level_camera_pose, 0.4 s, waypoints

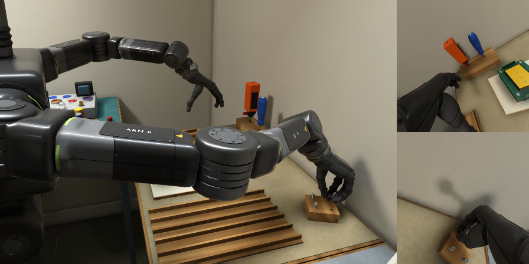R 344 480 653, 0 100 0, 100 0 1, 1, tips 15 37 125, 21 52 125, 4 55 126, -13 51 122, -28 52 109. L 27 386 1051, 0 100 -1, -90 -1 -44, 96, tips 15 21 119, 21 -113 120, 3 -99 125, -13 -114 118, -28 -111 97. Base. Camera 529, 0 42 91, 100 0 0
R586620413500600500600500501001t500500500i500500500m500500500r500500500l500500500 L507597513500600499410499456096t500500500i500500500m500500500r500500500l500500500 B500500500

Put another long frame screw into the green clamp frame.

R586615413500600500600500501001t500501500i500501500m500500499r500497500l500499500 Ll499499499
